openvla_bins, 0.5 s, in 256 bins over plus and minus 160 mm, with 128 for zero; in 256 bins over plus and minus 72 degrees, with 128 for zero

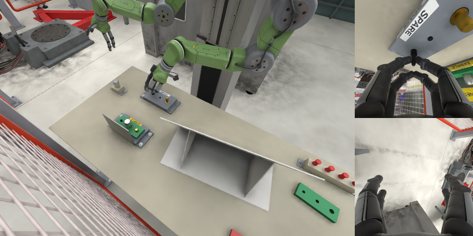R -454 -466 967, -40 34 85, -82 -54 -16, 126, tips 18 -74 147, 18 74 147, -18 74 147, -18 -74 147. L -139 -146 815, -56 52 64, 10 81 -57, 3, tips 18 9 146, 18 -10 147, -18 -5 145, -18 5 145. Base. Camera 643, 1 -58 -82

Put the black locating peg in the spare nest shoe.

128 128 128 128 128 128 255 128 128 128 128 128 128 128 128 128 128 128 128 128 133 136 128 128 128 0 128 128 128 128 128 128 128 128 128 128 128 128 128 128 128
